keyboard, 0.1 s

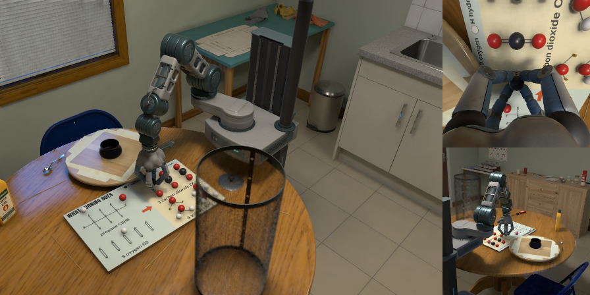R -218 1071 1179, 0 100 0, -4 0 -100, 24, tips 0 -20 156, 22 0 156, 0 23 157, -21 0 157. Base. Camera 1135, 3 60 80, 100 -5 0

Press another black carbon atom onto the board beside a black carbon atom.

> f6 w1 x16 thumb 0 5 -5 index -6 0 -9 middle 0 -6 -10 ring 5 0 -9
